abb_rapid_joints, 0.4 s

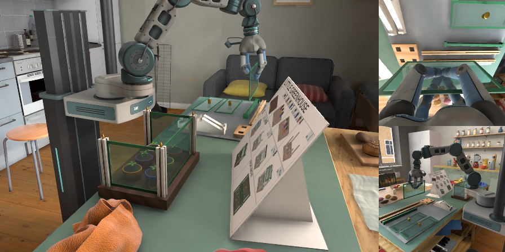R joints 21 -64 27 78 9 66 -12, 581 243 1007, 15 5 -99, 68 72 14, 4, tips 0 -12 156, 12 0 156, 0 11 156, -11 0 156. Torso joints 578. Base. Camera 795 -989 1234, -35 87 -35, 93 38 1
MoveAbsJ [21.4,-64.4,27.4,78.0,9.0,66.0,-12.0], vmax, fine, tool0;
g_MoveTo 4.1;
Set_thumb [0.0,-12.1,155.7];
Set_index [12.1,0.0,156.4];
Set_middle [0.0,10.9,156.5];
Set_ring [-11.1,0.0,156.2];
Set_torso [578.0];
Set_base [0.0,0.0,0.0];

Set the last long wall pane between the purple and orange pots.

MoveAbsJ [31.8,-66.2,16.8,88.1,5.5,68.2,-18.3], vmax, fine, tool0;
g_MoveTo 0.0;
Set_thumb [0.0,-1.0,149.4];
Set_index [-7.8,0.0,144.5];
Set_middle [0.0,-9.1,143.8];
Set_ring [8.7,0.0,144.4];
Set_base [0.1,0.0,0.0];
